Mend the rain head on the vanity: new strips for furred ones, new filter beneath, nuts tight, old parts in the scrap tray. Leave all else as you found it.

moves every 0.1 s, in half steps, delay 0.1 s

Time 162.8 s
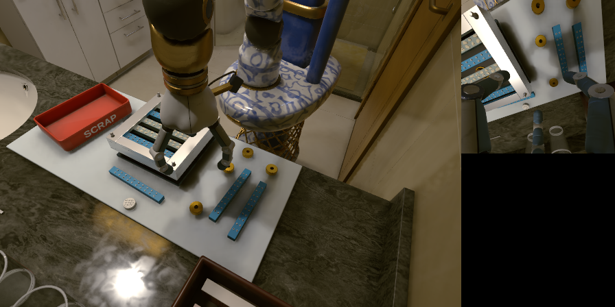C549 R484591333500600499521499402092t500442647i546527647m456525647e509512409

R499500537500436500500t500508500i491495500m504497500
R499500537502436501500t500508500i496497500m504498500
R498502535502436501500t500510500i496498500
R498510529500438500500t500501499i496498499m504498499
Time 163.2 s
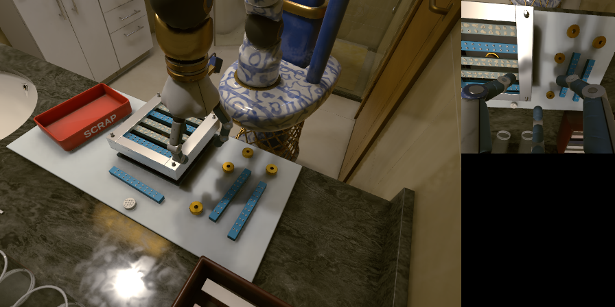C549 R484591340500600499563499423072t500452647i536521647m464521647e509508416

R499514523500444500500t500504499i491495498m509495498
R500510513502464501500t500504500i499500500m501500500
Rt500505500i498499500m502499500
Ri504502501m496502501
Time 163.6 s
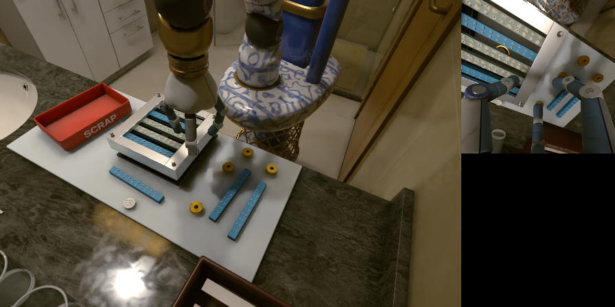C549 R484593345500600500588500452058t500458646i530517646m470517646e509507419

Rt500501500
R498500499
R498502501
R497504503
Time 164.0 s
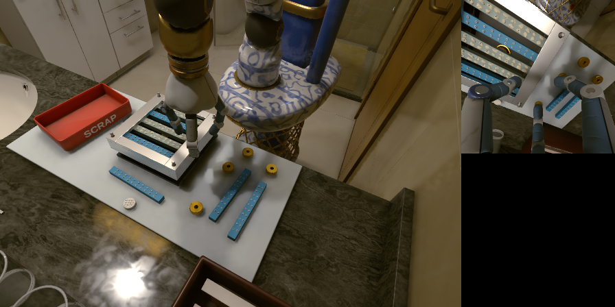C549 R484593345500600500588500452062t500461646i534519647m467519647e509507419

R499510504
R499516502
R500520500
R500520500
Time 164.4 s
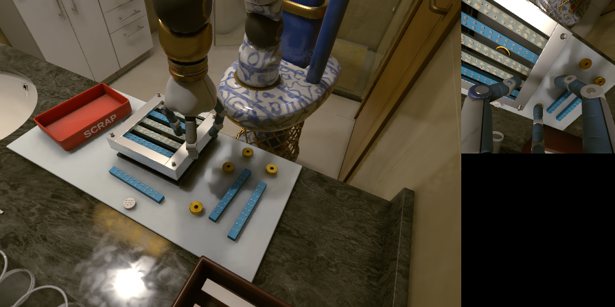C549 R484595346500600500588500452062t500461646i534519647m466519647e508507419

R500520500
R500520500
R500512500
hold
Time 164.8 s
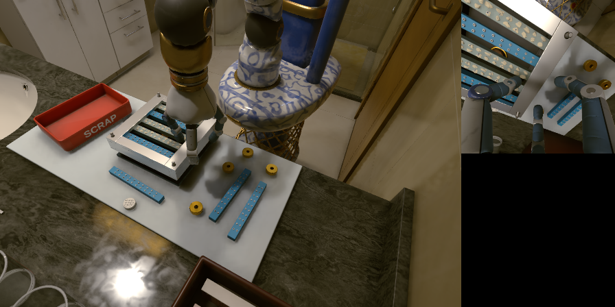C549 R483600346500600500588500452062t500461646i534519647m466519647e508508417

hold
hold
Rt500502500i497498500m503498500
Rt500505500i495497500m505497500
hold
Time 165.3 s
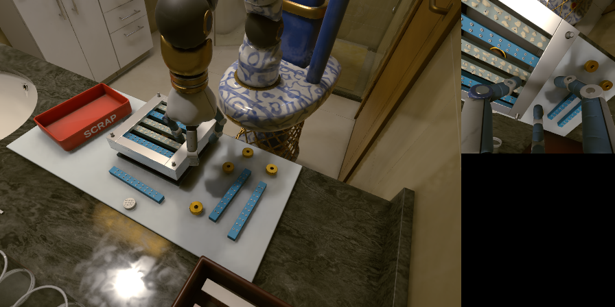C549 R484600346500600500588500452057t500463646i531518647m469518647e508508417

Rt500505500i495497500m505497500
Rt500504500i495497500m505497500
Rt500504500i495497500m505497500
Rt500499500i495497500m505497500
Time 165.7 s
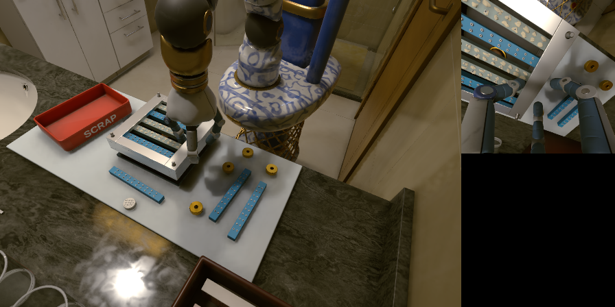C549 R483600346500600500588500452045t500468647i526515647m475515647e508508417

Rt500499500i495497500m505497500
Ri495497500m505497500
Ri495497500m505497500
Ri495497500m505497500
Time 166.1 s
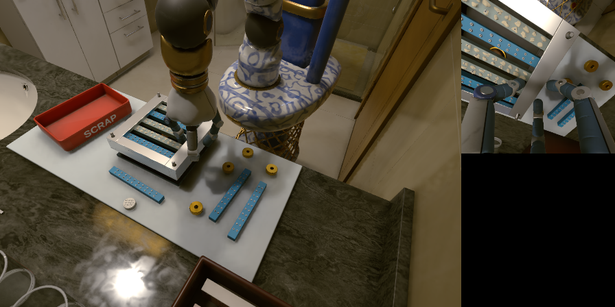C549 R484600346500600500588500452038t500467647i520512647m480512647e508508417

Ri495497500m505497500
Ri495497500m505497500
Ri495497500m505497500
Ri495497500m505497500
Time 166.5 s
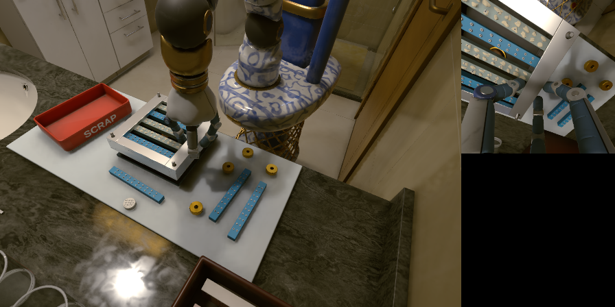C549 R484600346500600500588500452029t500467647i515508647m485509647e508508417

Ri494497499m505497499
Ri499500499m506496499
Rm506496499
hold
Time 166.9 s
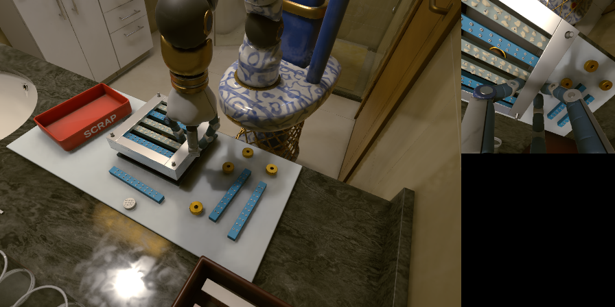C549 R484600346500600500588500452023t500466647i511507647m491506647e508508417

Ri501500500m505496499
Rt500503499i497497498m504497497
Rt500507498i492495496m508494494
Rt500510497i489493494m511492492
Ri492495495m509493494
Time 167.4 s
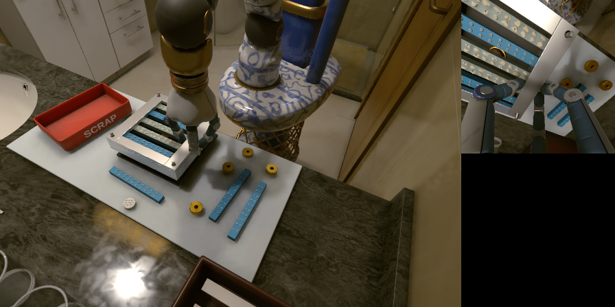C549 R484600346500600500588500452019t500467646i509506645m495505646e508508417

Ri493495496
hold
Rm508492495
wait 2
Rt500519493i483489488m518486485
Rt500532485i470481472m531479468
R500498500504500501500t500539477i463478458m537476454
R500494500510500503500
R499492498513500504500t500538478i463478458m537476454e506508479
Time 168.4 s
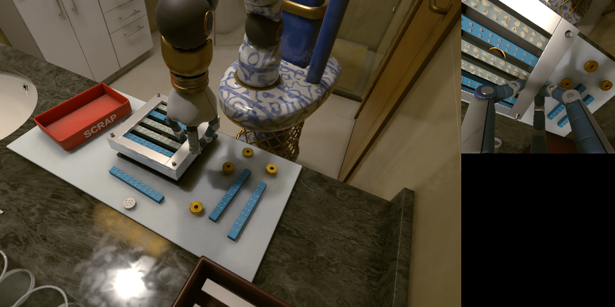C549 R484600346500600501588501452014t500470646i506505644m497505645e507508417

R501490498511500503500
R500484500508500502500i463478459
R499476502
R500468500
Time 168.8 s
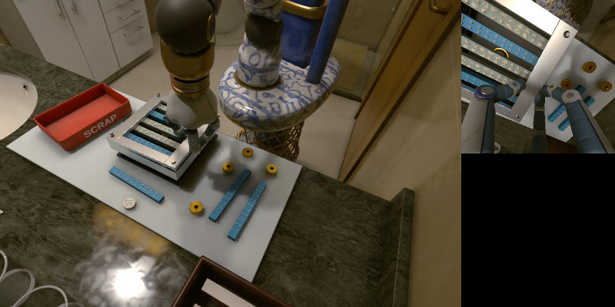C549 R483598345499600509588505452013t500470645i506505644m497505644e508509414

R500462500m536476455
R500464500
R500470500501500502500
R500482500
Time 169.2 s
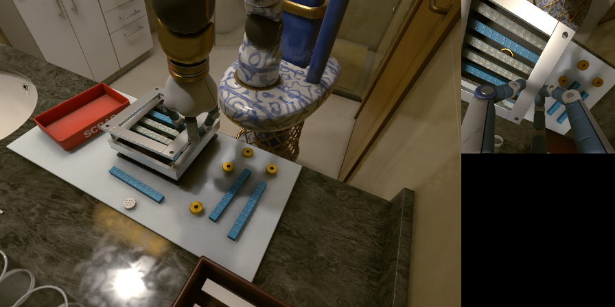C549 R483591345498600508588505452013t500470645i506504644m497505644e509508415

hold
hold
hold
R503488503501496502500
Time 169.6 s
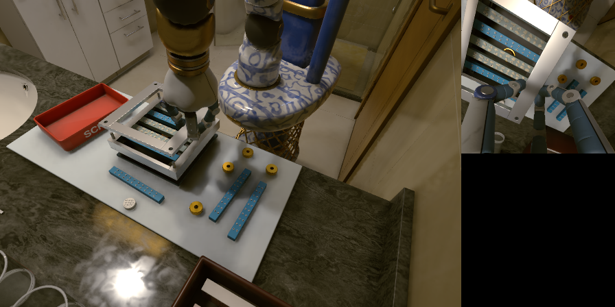C549 R483589345498600509588506452013t500470645i506504644m497505644e509508415

R511478505501492502500
R534478504501484502500
R556488500504478501500
R580494499504472501500
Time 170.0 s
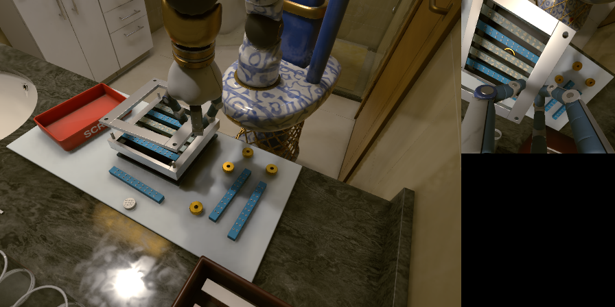C549 R488586346497600509591507460013t500470645i506504644m497505644e512507417

R592498501504466501500
R599498503501462502500
R598500500501462502500
R598500502502462501500
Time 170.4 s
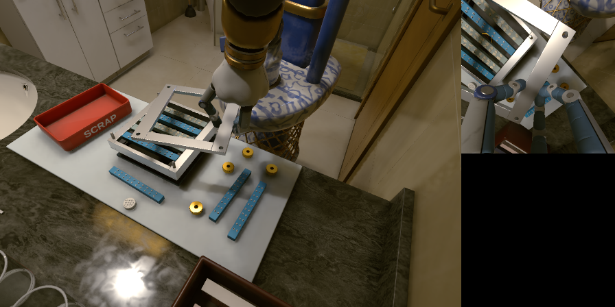C549 R507586346494599509598508484013t500470645i506504644m497505644e518505420

R597500504504462501500
R594500506504462501500
R591502504502462501500
R589506504502464501500
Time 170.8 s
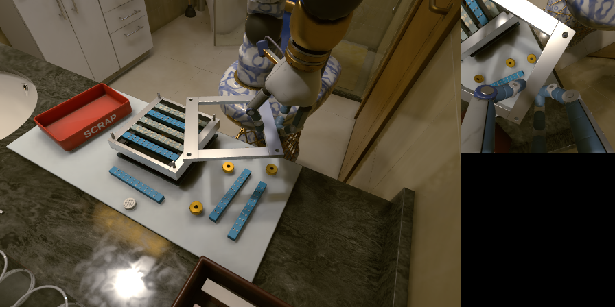C549 R528587347491599509599508513013t500470645i506504644m497505644e522505419

R587510503501464502500
R582518504501462502500
R578524505499462502500
R576526504499462502500i463478459
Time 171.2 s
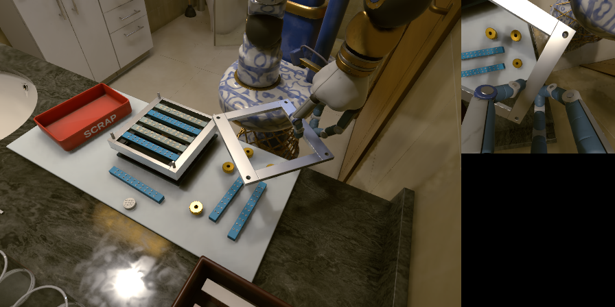C549 R546590347488599507592508539013t500470645i506504644m497505644e526506416

R574530504499462502500
R572532503499462502500
R568532504499462502500
R566530501499462502500
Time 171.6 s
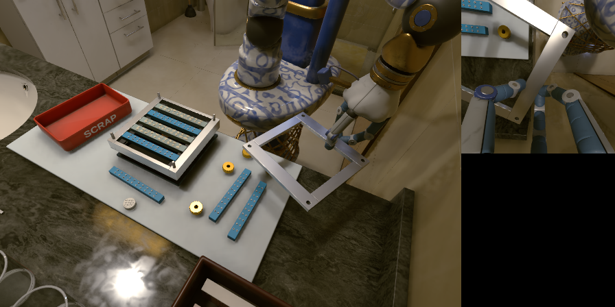C549 R561597348486599503577509563013t500470645i507504644m497505644e529509410

R563530500499464502500
R556534500499466502500
R548536500499468502500
R530544503500474500500
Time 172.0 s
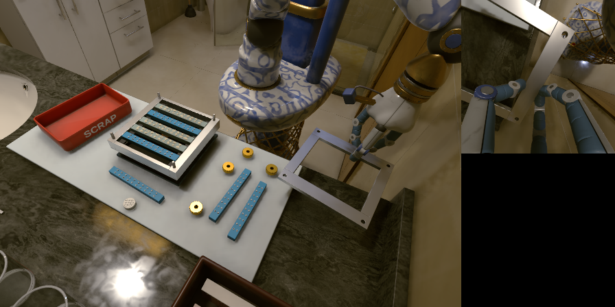C549 R573603348484599500560509580013t500470645i507504644m497505644e533512405

R511550503498482499500
R501546502
R499538502498498501500
R498530501
